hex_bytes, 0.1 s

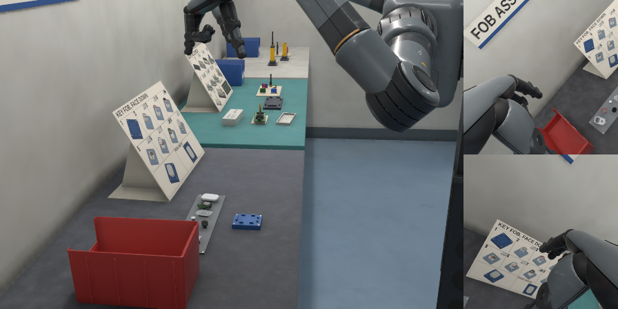R -66 191 1483, 0 100 0, -91 0 41, 96, tips 17 -13 122, 29 106 124, 6 107 125, -18 107 121. L -41 154 1009, 0 100 0, 91 0 -41, 71, tips 17 13 122, 29 -105 124, 6 -44 80, -13 -39 73. Camera 1446, -1 34 94, 100 2 0

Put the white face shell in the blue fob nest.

8008008008008008000008008008008008008008008008008008008008008008008008008004358008008008008008008007F87F18017FB7D5
